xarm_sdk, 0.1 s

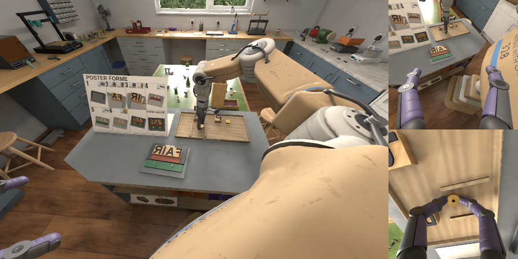R 441 -435 20, 0 0 -100, -46 89 0, 20, tips 0 -18 146, 0 19 146. L 262 87 346, 13 -77 -63, -95 -28 16, 126, tips 0 75 146, 0 -74 147. Base. Head -42 47. Camera 80 -54 546, 51 -46 -73, -67 -74 0
right.set_servo_cartesian([441.4, -434.7, 19.9, -179.9, -0.1, -152.6])
right.set_gripper_position(138)
right.move_thumb(0.0, -18.3, 145.8)
right.move_index(0.0, 18.7, 146.4)
left.set_servo_cartesian([262.1, 86.5, 346.3, 166.1, -49.4, -62.6])
left.set_gripper_position(850)
left.move_thumb(0.0, 74.6, 146.0)
left.move_index(0.0, -74.1, 146.5)
base.move(0.0, 0.0, 0.0)
head.move(-42.0, 46.8)

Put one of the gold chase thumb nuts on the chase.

right.set_servo_cartesian([441.5, -435.4, 37.2, -179.9, -0.1, -152.6])
right.set_gripper_position(37)
right.move_thumb(0.0, -8.3, 142.8)
right.move_index(0.0, 4.6, 141.0)
left.set_servo_cartesian([262.1, 86.5, 346.3, 166.1, -49.5, -62.7])
base.move(0.1, 0.1, 0.0)
